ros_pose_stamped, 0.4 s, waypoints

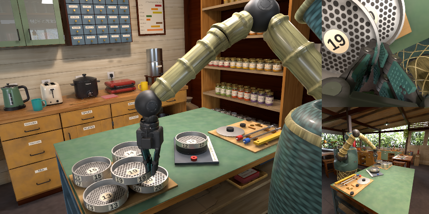R 519 247 103, 1 1 -100, -71 -71 -1, 6. Camera -139 583 529, 83 -49 -27, -52 -85 -6
pose: {position: {x: 0.5185, y: 0.2472, z: 0.1028}, orientation: {x: -0.924, y: 0.382, z: 0.000, w: 0.007}}
gripper: {position: 0.0061}

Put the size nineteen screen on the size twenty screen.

pose: {position: {x: 0.5266, y: 0.1872, z: 0.0825}, orientation: {x: -0.924, y: 0.382, z: 0.000, w: 0.008}}
gripper: {position: 0.0003}
